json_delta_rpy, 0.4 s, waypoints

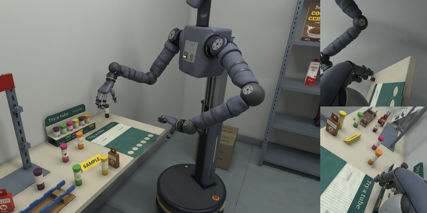R 571 -138 966, -5 7 -100, 82 57 0, 96, tips 15 -12 123, 21 106 124, 4 106 125, -13 107 122, -28 104 102. L 345 153 886, 37 -52 -77, 25 85 -46, 96, tips 15 12 123, 21 -106 124, 4 -106 125, -13 -107 122, -28 -104 102. Base. Camera 888 1129 1502, -43 -82 -39, -89 45 4

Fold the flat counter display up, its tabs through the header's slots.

{"right": {"position": {"x": -0.1, "y": -0.6, "z": -53.0}}, "left": {"position": {"x": 0.2, "y": 0.1, "z": -53.2}, "index": {"index_x": 0.0, "index_y": 0.1, "index_z": 0.0}, "middle": {"middle_x": 0.0, "middle_y": 0.1, "middle_z": 0.0}}}
